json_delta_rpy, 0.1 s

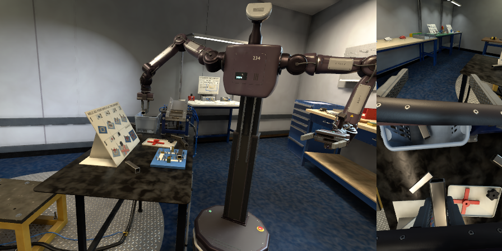R 112 -677 205, 0 0 -100, -43 90 0, 25. L 366 350 248, 83 -56 -7, -56 -83 -4, 110. Base. Camera 1301 224 462, -88 -41 -23, -44 90 7

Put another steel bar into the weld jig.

{"right": {"grip": 0.00}, "base": {"forward": 16.5, "left": 12.5, "turn_left": -1.4}}
